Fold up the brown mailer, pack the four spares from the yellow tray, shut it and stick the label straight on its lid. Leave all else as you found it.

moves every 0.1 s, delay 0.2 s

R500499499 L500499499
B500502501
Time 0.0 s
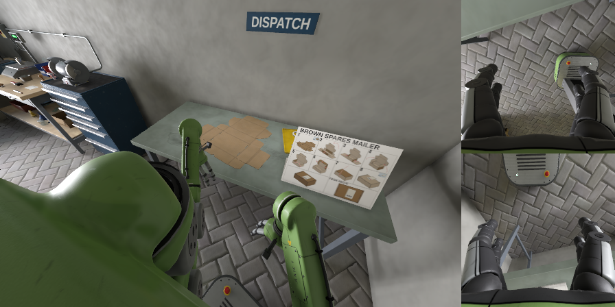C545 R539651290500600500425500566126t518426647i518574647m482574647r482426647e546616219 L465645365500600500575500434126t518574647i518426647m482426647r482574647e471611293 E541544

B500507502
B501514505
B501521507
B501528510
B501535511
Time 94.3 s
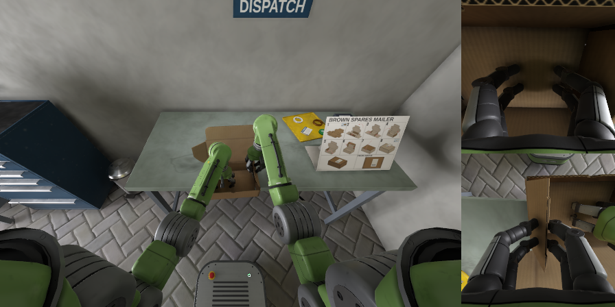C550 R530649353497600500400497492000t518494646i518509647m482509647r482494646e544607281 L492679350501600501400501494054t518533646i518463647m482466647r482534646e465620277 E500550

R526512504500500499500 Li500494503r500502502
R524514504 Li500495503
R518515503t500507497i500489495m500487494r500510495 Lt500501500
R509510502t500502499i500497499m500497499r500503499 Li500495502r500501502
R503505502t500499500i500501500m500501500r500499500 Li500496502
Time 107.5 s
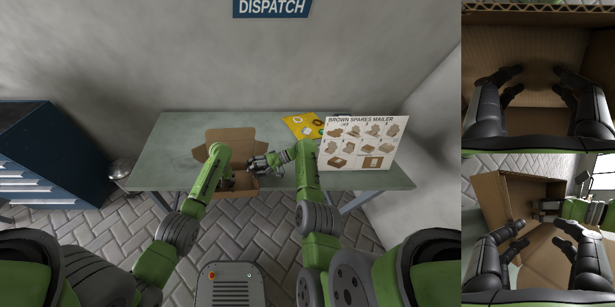C550 R527655354418557495443418495044t519473646i518533646m482533647r482477645e560611284 L492679350501600502400501493047t518531646i518468646m482467646r482534646e464620278 E500550

Rt500489502r500479502
Rt500489501r500478502 Lt500501501i500495502
Rt500488501r500477501 Lr500506502
Rr500476501 Lt500502501
R497509500t500488501r500476501 L497516496i500495502r500506502
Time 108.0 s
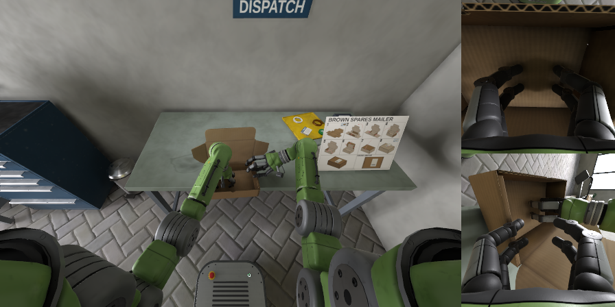C550 R527655354418557495443418495047t518470646i518533646m482533647r482474646e560611284 L492679350501600502400501493047t519531646i518467646m482467646r482533646e464620278 E500550

R498496500r500475501 L498506495t499503501
R500481500t500487501i500502500m500502500r500474500 L500496497499500501500t499504501
R512468501502501499500t500485499i500507500m500507500r500471497 L508494514507500501500t499502500
R525459501508504494500t500494499i500510500m500510500r500483497 L517494532514499501500r500501501
R524456499516508488500t500501499r500504499 L518496538515499501500t500499500i500503499r500496499
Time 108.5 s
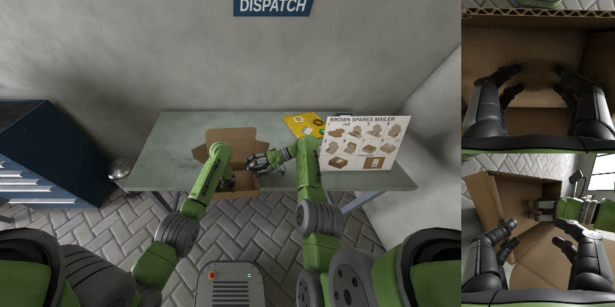C550 R528649353418557494443418496060t518457647i518533646m482533647r482452648e561608281 L492678348500600501400500493054t518534647i518464648m482467646r482537648e465619275 E500550

R516455499522512483500t500505500r500513501 L513497538512500500500r500495499
R509455500524514480500r500514501 L506498538508500500500i500504499
R506454502525514479500t500502500 L501499539i500502499r500498499
R505454503526514479500r500504500 L498500540
R505453503526514479500 L496500540m500500501
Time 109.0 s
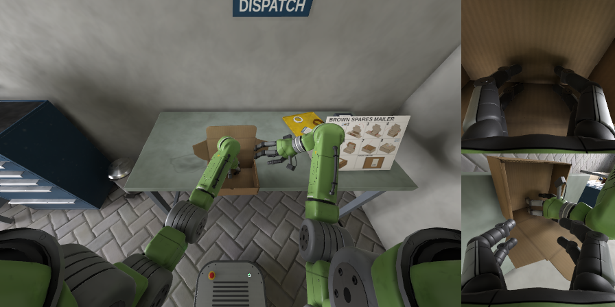C550 R537630355435572526424436485071t518456646i518542646m482542647r482453646e557606267 L498677367498598520400500492051t518533647i518466647m482467646r482534647e469619284 E500550

R505451502527515479500 L494499539
R505449500527515479500 L493499537
R504448499527515478500 L493499529
R503449500526515479500 L495498519t500501500i500499500m500499500r500501500
R502464500519510485500 L498486501t500507500i500493500m500493500r500506500
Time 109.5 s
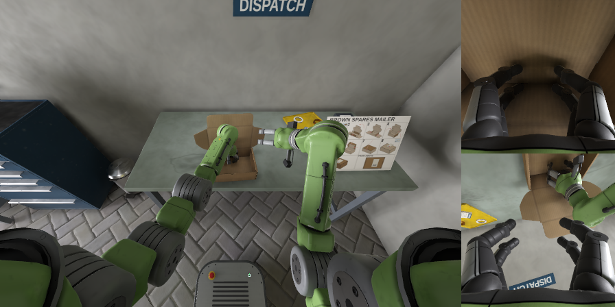C550 R542602357480563575402482490070t518457646i518543646m482543647r482457646e552614254 L497677389498598520400500492050t518533647i518467647m482467647r482533647e473609302 E500550

R501484499509505493500 L500471484t500510500i500490500m500490500r500510500
L502459474
Re496520529 L502451473
L501447474r500502500
L499447476501501500500
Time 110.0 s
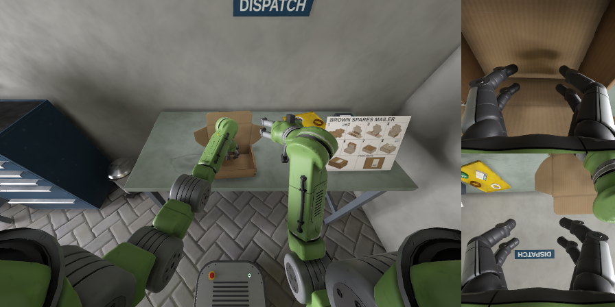C550 R543589358500547588400500500070t518457646i518543646m482543647r482457646e550618252 L497667387498598521400500492066t518542647i518459647m482459647r482541647e472607300 E500550

L492449478507501500500
L484451478513501501500
Re500499501 L478452477517501501500e487516463
L476452477519501501500
L473453479520501501500
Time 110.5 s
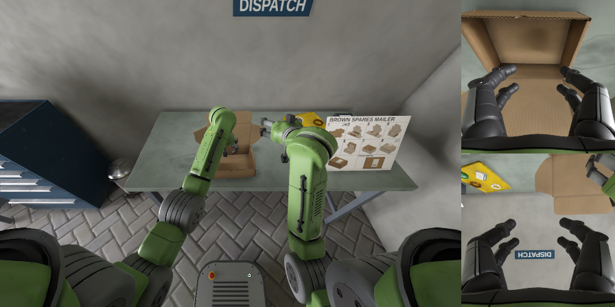C550 R543590358500547588400500500070t518457646i518543646m482543647r482457646e549618252 L493638374498594535400501494069t518543647i518457647m482457647r482543647e469606286 E500550

L471453480519501501500
L470455481519501501500
L468455482519501501500
L466455482520502502500
L464455482520502502500
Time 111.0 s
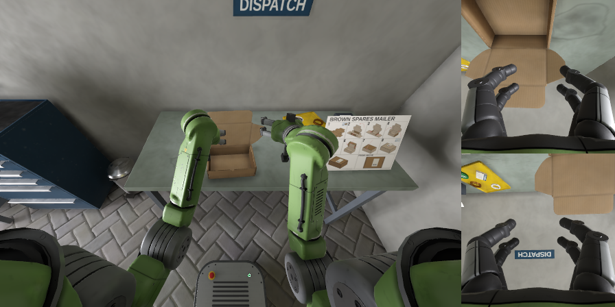C550 R543589358500547588400500500070t518457646i518543646m482543647r482457646e550618253 L479613365499576565400502497069t518543647i518457647m482457647r482543647e461613269 E500550

L462457482520501501500
L461458483519501501500
L473471488513500501500
L489488495506500500500
hold
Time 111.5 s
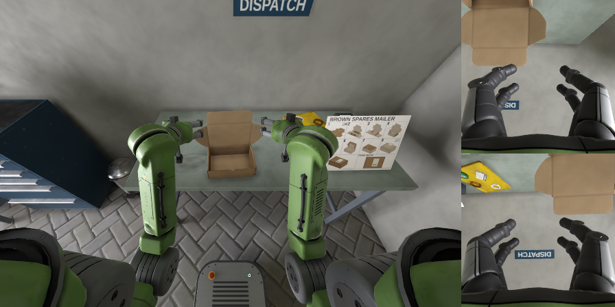C550 R543589358500547588400500500070t518457646i518543646m482543647r482457646e550618253 L462592358500551586400500500069t518543647i518457647m482457647r482543647e454619256 E500550

hold
hold
hold
R500499497
R501498496
